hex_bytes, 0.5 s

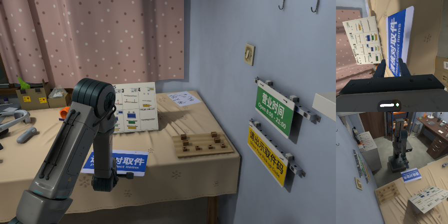R -265 690 885, -7 41 91, 2 91 -41, 35. Base. Camera 763, -1 43 90, 100 3 0

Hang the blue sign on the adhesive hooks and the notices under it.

72BA67830C138F38E8AE8800800800
